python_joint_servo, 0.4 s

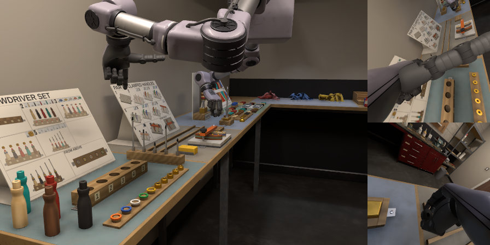R joints -8 59 58 -104 103 15, 226 -565 929, 0 -1 -100, -71 70 0, 23, tips 15 26 124, 22 65 125, 5 64 126, -12 41 58, -27 38 53. L joints 7 56 108 -102 87 138, 390 329 1122, -9 15 -99, -49 85 17, 76, tips 122 -1 32, 30 -143 97, 5 -40 64, -11 -38 59, -27 -36 55. Torso joints 763. Base. Camera 31 1193 1196, 21 -96 -18, -98 -21 0
right.servo_j([-0.136, 1.027, 1.020, -1.817, 1.799, 0.259])
right.gripper.move(0.023)
right.move_thumb(0.015, 0.026, 0.124)
right.move_index(0.022, 0.065, 0.125)
right.move_middle(0.005, 0.064, 0.126)
right.move_ring(-0.012, 0.041, 0.058)
right.move_little(-0.027, 0.038, 0.053)
left.servo_j([0.128, 0.975, 1.883, -1.779, 1.523, 2.406])
left.gripper.move(0.076)
left.move_thumb(0.122, -0.001, 0.032)
left.move_index(0.030, -0.143, 0.097)
left.move_middle(0.005, -0.040, 0.064)
left.move_ring(-0.011, -0.038, 0.059)
left.move_little(-0.027, -0.036, 0.055)
torso.move(0.763)
base.move(0.000, 0.000, 0.000)

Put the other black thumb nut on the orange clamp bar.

right.servo_j([-0.128, 0.978, 1.321, -1.779, 1.859, 0.571])
right.gripper.move(0.008)
right.move_thumb(0.017, 0.044, 0.119)
right.move_index(0.021, 0.057, 0.123)
right.move_middle(0.005, 0.055, 0.122)
right.move_ring(-0.012, 0.043, 0.056)
right.move_little(-0.027, 0.039, 0.052)
left.servo_j([0.129, 0.975, 1.884, -1.780, 1.524, 2.406])
left.move_index(0.031, -0.143, 0.097)
left.move_ring(-0.011, -0.037, 0.059)
left.move_little(-0.027, -0.035, 0.055)
